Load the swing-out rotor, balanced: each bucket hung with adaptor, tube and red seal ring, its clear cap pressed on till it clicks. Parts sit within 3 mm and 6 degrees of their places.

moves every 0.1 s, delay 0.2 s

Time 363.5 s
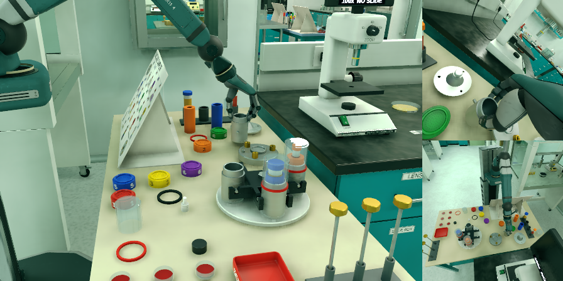C522 R524594535493600503599507510040t515519624i522573625m504574625e434481516

R501504498
R501506499
R500506500
R499504500
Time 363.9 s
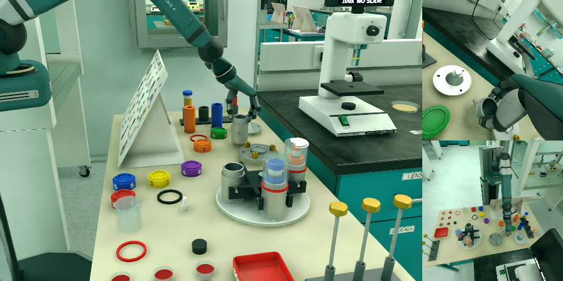C522 R524595534493600502599507510040t515519624i522573625m504574625e434482516

R500503500t501514498i499491499m500494499
Rt500505500i500497500m500498500
R500500500t500499500i500501500m500501500
Rt500497500i500503500m500503500
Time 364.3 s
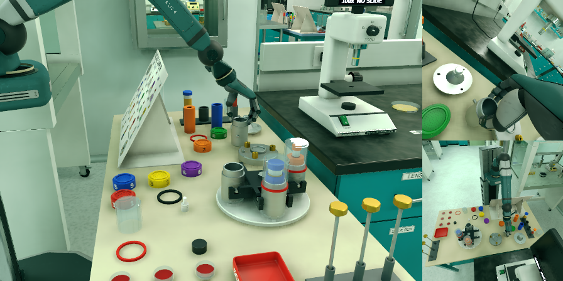C522 R524597534493600503599507510040t515518624i521573626m504574625e435483516

Rt500496500i500505500m500505500
Rt500489500i500513500m500512500
Rt500491500i500510500m500510500
Rt500494500m500506500
